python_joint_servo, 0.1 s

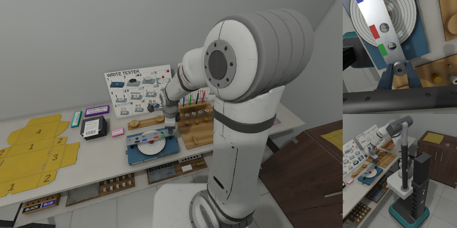R joints -23 12 128 0 39 114, 414 153 980, 0 0 -100, 100 0 0, 25. Torso joints 514. Base. Camera 3 150 1544, 68 0 -74, 0 -100 0
arm.servo_j([-0.409, 0.217, 2.242, -0.001, 0.683, 1.984])
arm.gripper.move(0.025)
torso.move(0.514)
base.move(0.000, 0.000, 0.000)

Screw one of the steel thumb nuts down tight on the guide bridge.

arm.servo_j([-0.408, 0.220, 2.242, -0.001, 0.681, 2.525])
arm.gripper.move(0.019)
